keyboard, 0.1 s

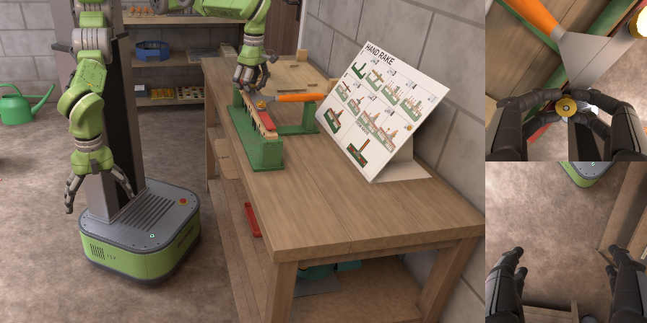R -335 613 774, 0 100 0, 90 0 43, 126, tips 18 -74 147, 18 74 147, -18 74 147, -18 -74 147. L 45 474 1171, 0 100 0, -64 0 -77, 11, tips 18 14 131, 18 -14 130, -18 -14 131, -18 14 131. Base. Camera 1399, 2 54 84, 100 -4 0

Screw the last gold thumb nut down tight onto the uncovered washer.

L> s1 q3 x7 thumb 0 2 0 index 0 1 0 middle 0 1 0 ring 0 -1 0
